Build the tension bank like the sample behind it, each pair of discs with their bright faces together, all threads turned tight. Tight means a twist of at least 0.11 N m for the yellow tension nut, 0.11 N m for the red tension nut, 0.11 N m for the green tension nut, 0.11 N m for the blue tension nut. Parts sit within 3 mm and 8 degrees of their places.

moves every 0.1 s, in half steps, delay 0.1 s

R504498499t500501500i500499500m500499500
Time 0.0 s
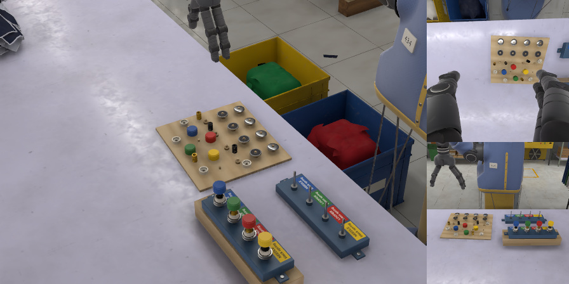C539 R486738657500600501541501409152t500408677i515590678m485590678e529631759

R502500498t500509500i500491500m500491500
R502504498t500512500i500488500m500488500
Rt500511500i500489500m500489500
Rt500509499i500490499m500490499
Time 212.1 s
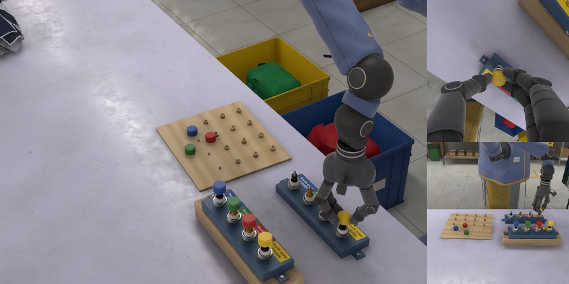C539 R563783534500600500418500557017t500478676i515518677m485518678e536654633

R502498498500600500500
R500498498500602500500
R500498498500600500500e485526501
R500498498500600500500
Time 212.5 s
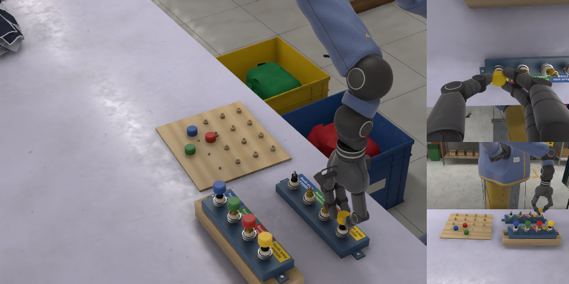C539 R563783534500600500476500597017t500479676i515518678m485518678e534658633

R500498500500600500500e483528503
R500498500500600500500
R500498500500602500500
R500498500500600500500e487524504
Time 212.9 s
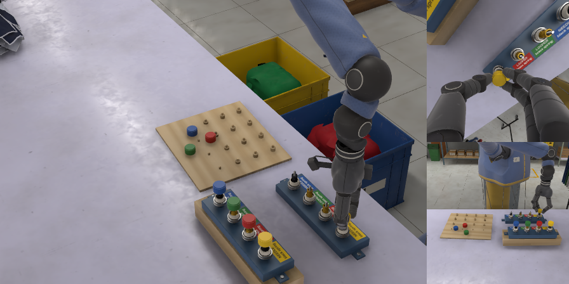C539 R562783534500600500554500584017t500479676i515519678m485518678e531662634

R500498502500600500500
R500498502500600500500e487526504
R500498502500600502500
R500498502500600500500e492522500
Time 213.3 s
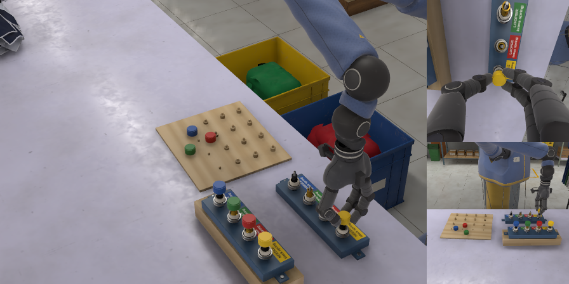C539 R562783534500600500593500536017t500479676i515519678m485518678e529666635

R500498502500600500500
R502498502502600500500e490522500
R502498502502598500500
R502498502500596500500e498506500
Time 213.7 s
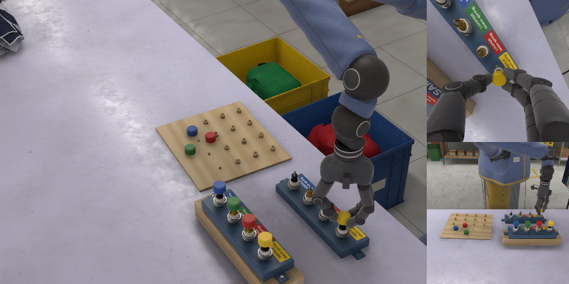C539 R562783534501600500591499458017t500479676i515519678m485518678e528669635

R502498502500594502500
R502498502500592502500
R502498502500592500500e504492501
R502498502500594500500
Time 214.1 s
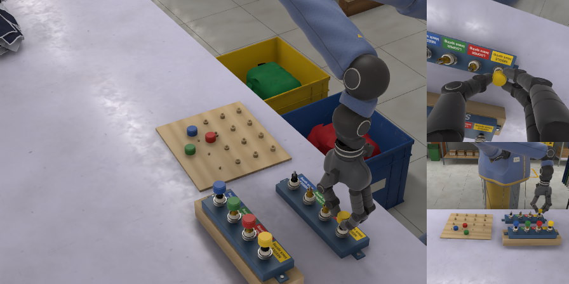C539 R562783535500600500553499415017t500479676i515519678m485518678e528668636

R504498503502596500500
R504498501502598500500
R504498501500600500500e492518498
R504498501500596500500t500508497i500494498m500494498
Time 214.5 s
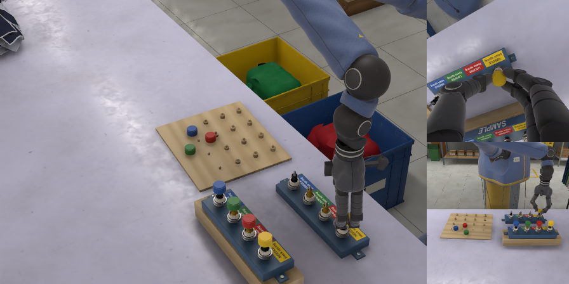C539 R562783535500600500485500401017t500479676i515519678m485518678e528669635

R502498500500576500500t500503499i500498499m500498499e504492499
R502498500500552500500t500499500i500501500m500501500e518468493
R502498502500526500500t500499500i500503500m500503500
Rt500498499i500504500m500504500
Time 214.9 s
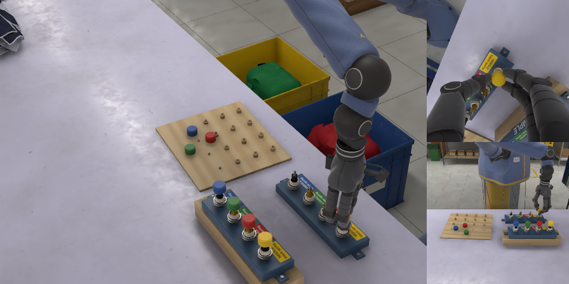C539 R563783535500600500447500415020t500477676i515520678m485519678e530665635

R502498502500502500500t500497500i500505500m500505500
Rt500497500
hold
R506496501500494500500i500502500m500503500
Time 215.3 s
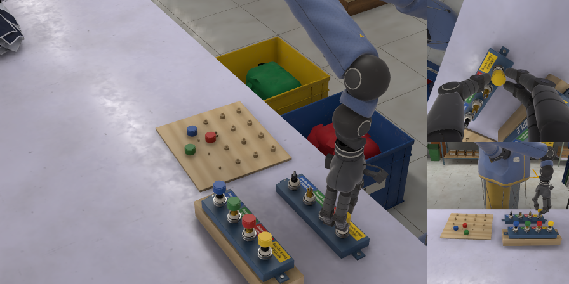C539 R562784535500600500446500416028t500474676i515524678m485523678e530665635

R504494501500466500500
R502490500500434500500
R502490500500414500500t500499500
R502494500500406502500
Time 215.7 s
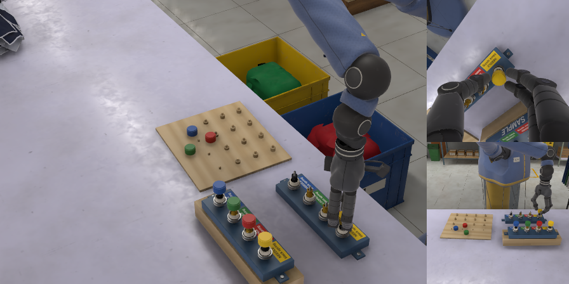C539 R562783535500600500483500401030t500473676i515526678m485526678e531662635

R500498502500402502500e507490497
R500496500500400500500
R500496500500400500500
R502496498498400500500e507488497
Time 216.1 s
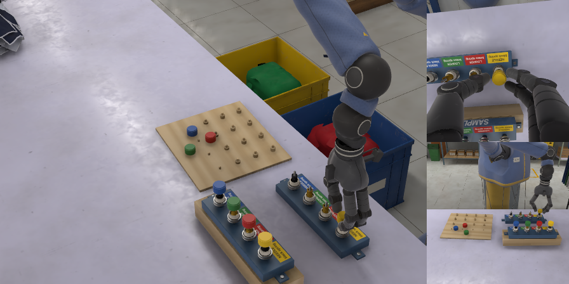C539 R562783535500600500553500415031t500473676i515526678m485526678e534658635

R502498500498402500500e513478494
R502496500500402500500
R502494498500402502500
R502498498500400502500
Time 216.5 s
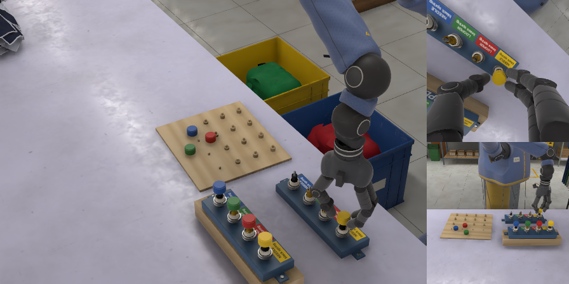C539 R562783534500600500598500479031t500473676i515526678m485526678e538652633

R502498500498400500500
R504496499498402500500e509488496
R502496500500402500500
R504496499500400500500
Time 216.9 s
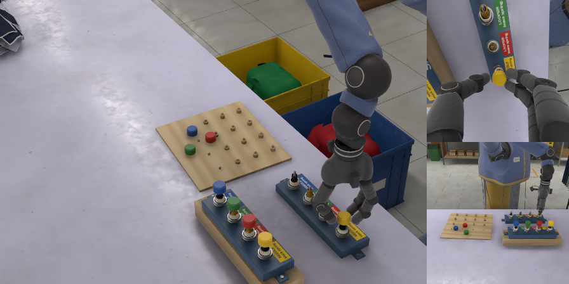C539 R562783534500600500587499549031t500473676i515526678m485526678e541647632

R504496499500398502500
R506496499498396502500e516484493
R506498501498396500500
R504498503500396500500
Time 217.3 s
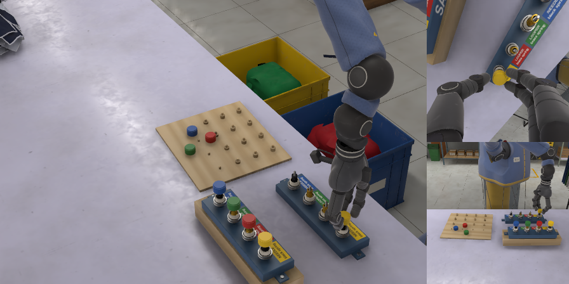C539 R562783534500600500530500595031t500473676i515526678m485526678e545642631

R504496501500396500500
R506496501498396500500
R506496501498396500500e516482493
R504496503498398500500
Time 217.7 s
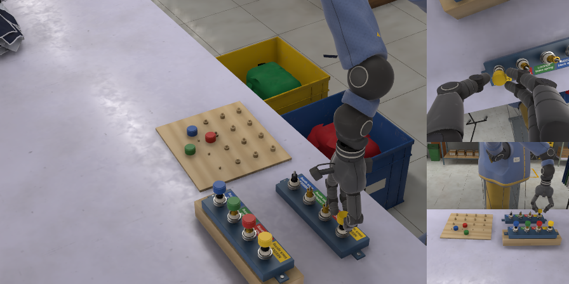C539 R563783534500600500456500590031t500473676i515526678m485526678e550636629

R504496503500398502500
R504496503500398502500
R504496503500398500500e514490493
R504496503498400500500e500502500
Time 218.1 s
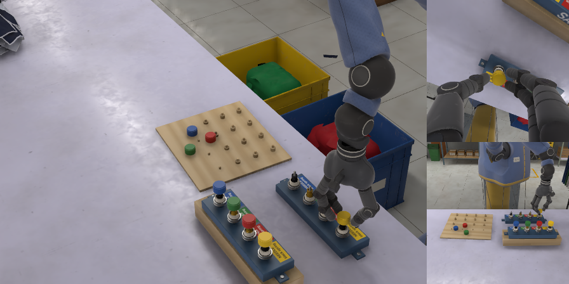C539 R563782534500600500411500545031t500473676i515526678m485526678e556631627

R501498504498402500500e496506501
R502496502500404500500t500502500i500498500m500497500e494506499
R504498503500422500500t500504500i500496500m500496500e479522504
R504498501500446500500e463536511
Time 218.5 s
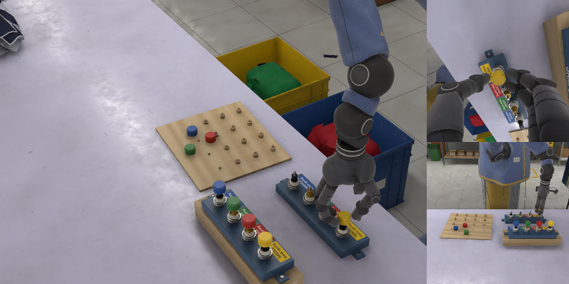C539 R563783534500600500402500481027t500474676i515524678m485524678e554632628

R502498502500472500500t500504500i500496500m500496500
R502496502500490500500t500504500i500496500m500496500e485516501
R504496501t500499500i500496500m500496500e492508498
Ri500499500m500499500e493508496
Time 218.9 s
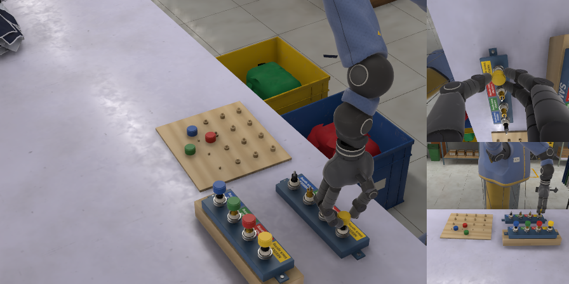C539 R563783534500600500405500468022t500476677i515521678m485520678e551636629

Rt500504499i500498499m500498499
Rt500509497i500495498m500495498
R504496501500504500500t500511497i500493498m500493498
R504496501500530500500t500508497i500495498m500495498e459546510
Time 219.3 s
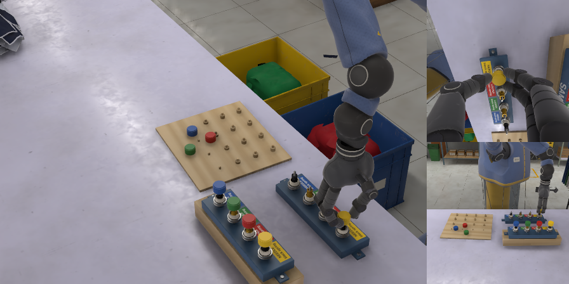C539 R563783535500600500405500469020t500478676i515520678m485520678e550636629

R502496500500562500500t500507498i500494498m500494498e444566517
R500498500500584500500t500507498m500493498
R502496498500594502500t500509497i500493498m500492498e475536503
R505496497502600502500t500511496i500493498m500493498
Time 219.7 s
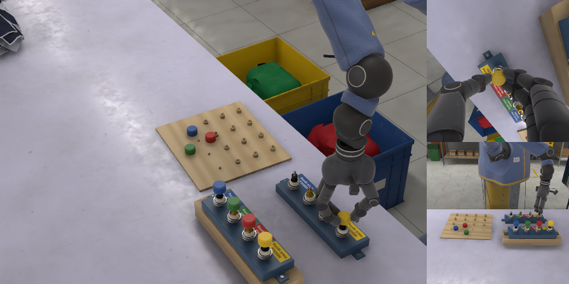C539 R563783534500600500403500523019t500477676i515519677m485519678e542645632

R502496498502600500500t500511496
R500496498500598500500m500492497e479528502
R500496500500598500500
R500496500500600500500
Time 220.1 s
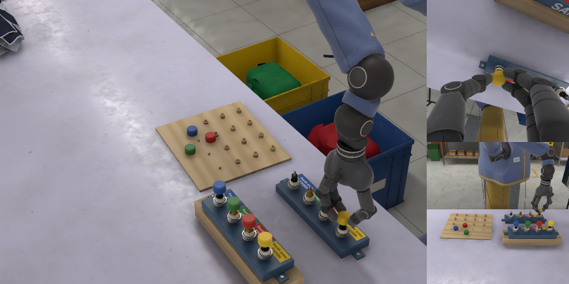C539 R563783534500600500442500581019t500478676i515519677m485519678e539650633

R500496500500600500500e483528503
R500496500500600500500
R500496500500598500500
R500496500502598500500e486524499
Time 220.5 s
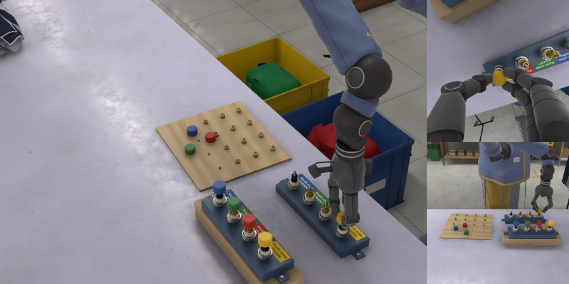C539 R562783534500600500510500599019t500478676i515519678m485519678e536654634

R500496500502600500500
R500496502502600500500e485526501
R500496502500600500500
R502496502500598500500
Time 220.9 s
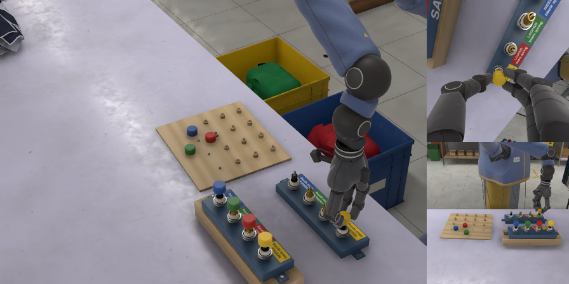C539 R562783534500600500574500568018t500479676i515520678m485520678e533659634

R502496502500598500500e487522502
R502496502502600500500
R502496502502600500500e488524500
R502496502500598500500
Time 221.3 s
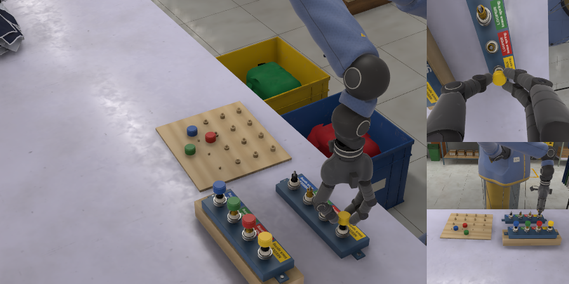C539 R562783534500600500600500502019t500479676i515520678m485520678e531663635

R502496502500598500500
R504496503500598500500e490522500
R504496503502600500500
R504496503502600500500e490522500
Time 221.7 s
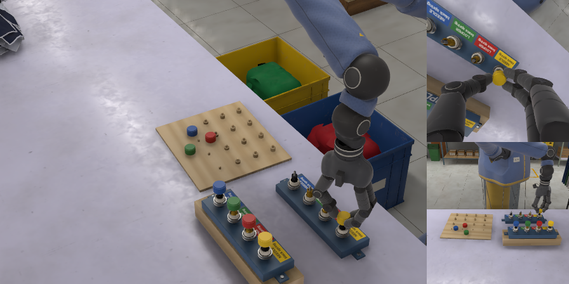C539 R562783535500600500577500436018t500479676i515520678m485520678e529666635

R504496501500600500500
R504496501500596500500
R504496501500594500500e500500498
R504496501500594500500e504490499
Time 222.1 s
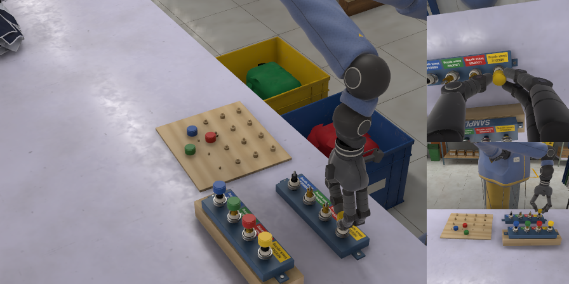C539 R562783535500600500517500401018t500479676i515520678m485519677e528668635

R504496501500594500500
R502496500500592500500t500507498i500494498m500494498
R502496500500574500500t500502499i500498499m500498499e506490499
R502496500500550500500t500499500i500501500m500501500
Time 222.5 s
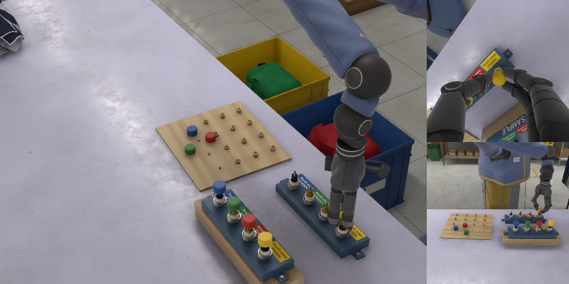C539 R563783535500600500456500410019t500478676i515520678m485519677e529666635

R502496500500524500500t500498500i500503500m500503500
Rt500497500i500504500m500504500
Ri500504500m500504500
hold
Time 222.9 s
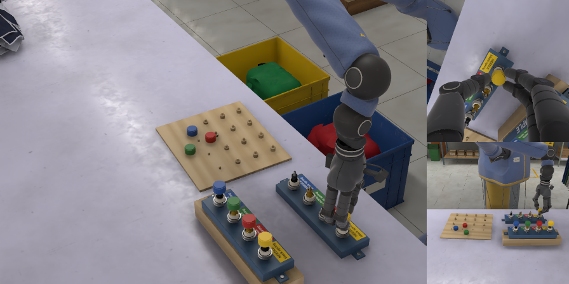C539 R562783535500600500446500416026t500474676i515523678m485523677e530665635

R504496501500492500500i500502500m500502500
R504496501500464500500t500499500m500502500
R502496502500432502500i500501500
R502496502500412502500t500499500
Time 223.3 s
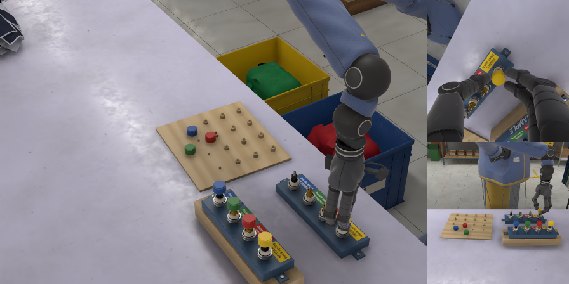C539 R562783535500600500469500405029t500473676i515525678m485525678e531663635

R502496500498404500500
R500498500500402500500
R500498500500400500500e505490497
R502496500500400500500
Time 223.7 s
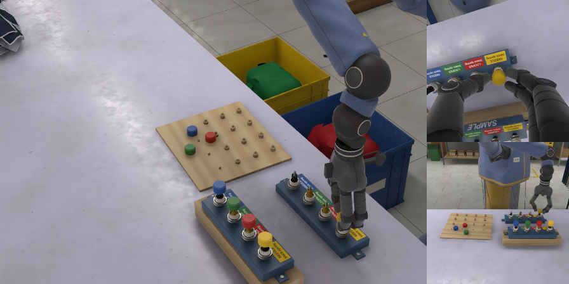C539 R562783535500600500538500408030t500473676i515526678m485526678e533659634

R502496500498402500500
R502496500498402500500e517474495
R502496500500402502500
R502496498500400502500
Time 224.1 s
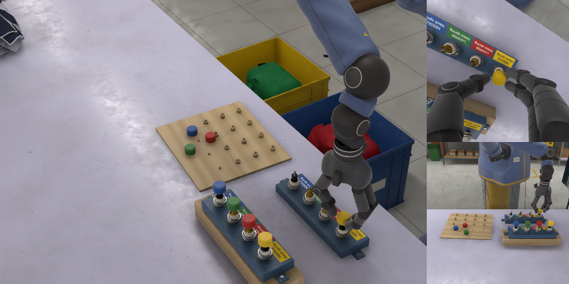C539 R562783534500600500589500455030t500473676i515526678m485526678e537653634

R502498498500400500500
R502496500500402500500
R504496499498402500500e509486498
R504496501498400500500
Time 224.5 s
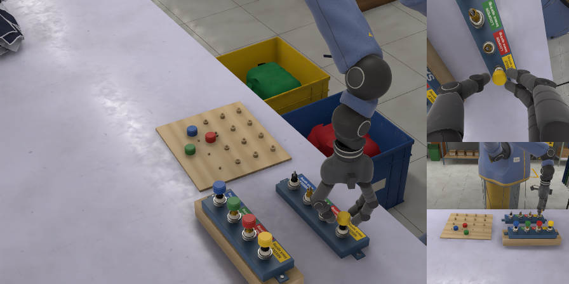C539 R562783534500600500594500534030t500473676i515526678m485526678e540648632

R504496499498400500500
R504496499500398502500
R504496499500396502500e516482489
R504498501500396500500
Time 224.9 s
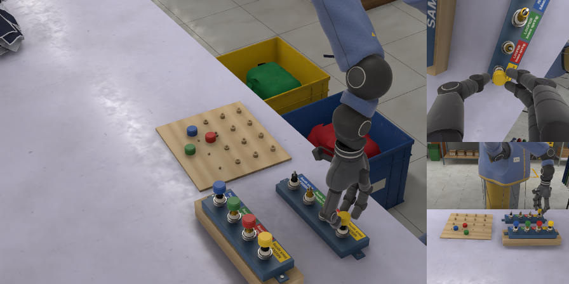C539 R562783534500600500554500584030t500473676i515526678m485526678e544643631

R504498503498396500500
R506496501498396500500
R506496501498396502500
R506496501500396502500
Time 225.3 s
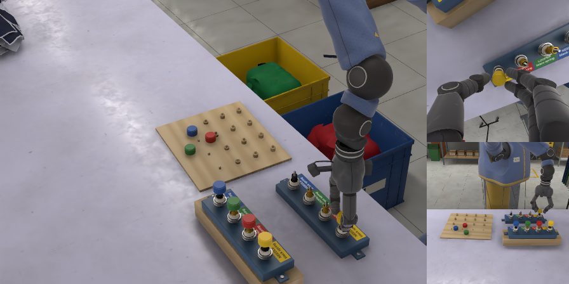C539 R563783534500600500481500598030t500473676i515526678m485526678e549637629

R504496503500398500500e518482489
R504496503500396500500
R504498503498398500500
R504496503498400500500e514488493
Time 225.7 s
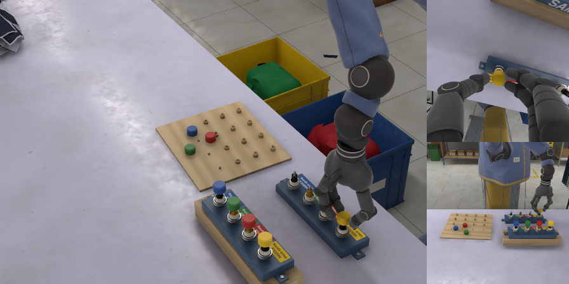C539 R563783534500600500420500559030t500473676i515526678m485526678e555632627

R504494503500400500500e503498496
R502496502500400500500e496504497
R502498502498404500500t500504500i500496500m500497500e492508500
R504498503498424500500t500505500i500495500m500496500e476522508
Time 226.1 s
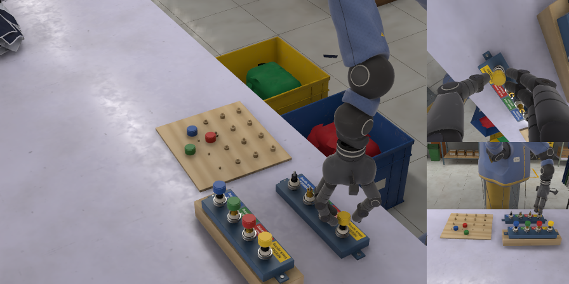C539 R563783534500600500401500485027t500475676i515524678m485525678e555631627

R504496503500448502500e463536511
R502498502500474502500t500505500i500495500m500496500
R502498500500492500500t500499500i500495500m500496500
Ri500495500
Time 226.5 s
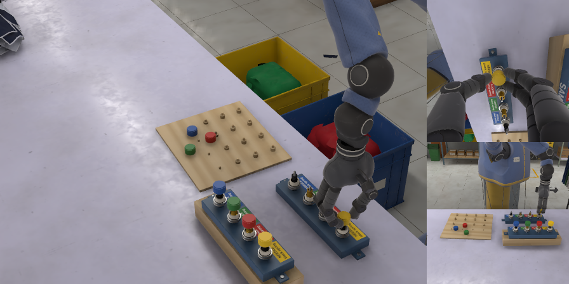C539 R563783534500600500405500468022t500476677i515520678m485521678e551635629

Rt500503499i500499499m500499500
R504498503500506500500t500509498i500497499m500497499e487516502
R504498501500534500500t500513496i500494497m500494498e455554513
R502498500500564500500t500513496i500491497m500492497e444566515
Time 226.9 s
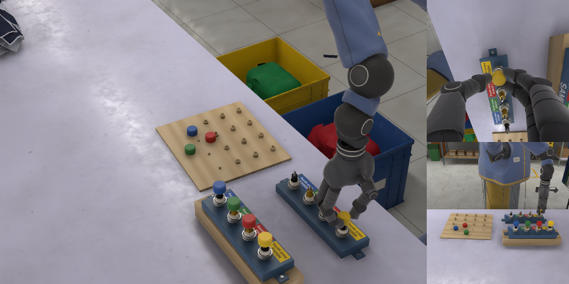C539 R563783534500600500401500484019t500479676i515519678m485521678e547639630

R500496500500586500500i500490497m500490497
R502496498502596500500m500492497e475532501
R502496498502600500500
R502496498500600500500
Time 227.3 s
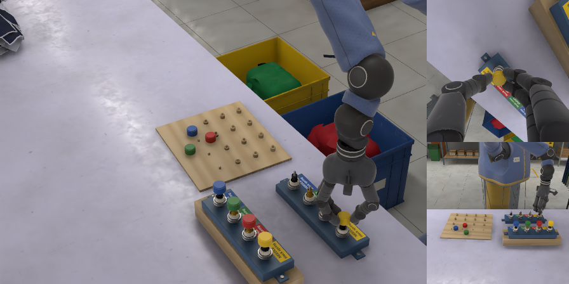C539 R563783534500600500409500542018t500478677i515519678m485520677e541647632

R502496500500598500500e481528502
R500496500502598500500
R500496500502598500500
R500496500500598500500e484528501
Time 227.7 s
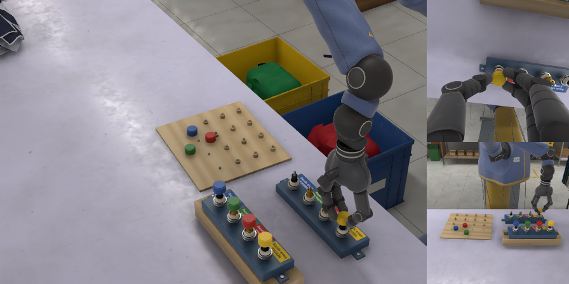C539 R563783534500600500459500591018t500478677i515518678m485520677e538651632

R500496500500600500500
R500496502500600500500e484528501
R500496500502598500500
R500496500502598500500e486526499
